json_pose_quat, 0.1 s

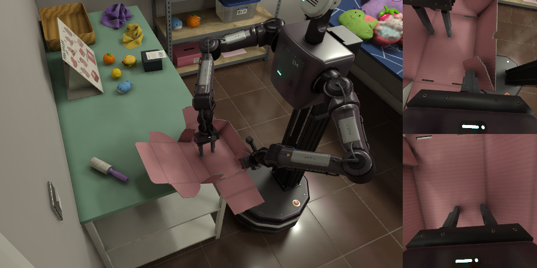R 473 -10 796, -1 20 -98, 100 5 0, 49. L 353 125 835, 6 -58 -81, -100 -10 0, 0. Base. Camera 925 847 2015, -29 -60 -75, -92 39 4
{"right": {"position": [0.473, -0.010, 0.796], "rotation": [0.073, -0.685, -0.722, -0.070], "gripper": 0.049}, "left": {"position": [0.353, 0.125, 0.835], "rotation": [0.207, 0.704, -0.640, 0.229], "gripper": 0.000}, "base": [0.000, 0.000, 0.000]}

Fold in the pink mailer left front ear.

{"right": {"position": [0.471, -0.011, 0.783], "gripper": 0.050}, "left": {"position": [0.350, 0.124, 0.831], "rotation": [0.205, 0.700, -0.646, 0.224]}}
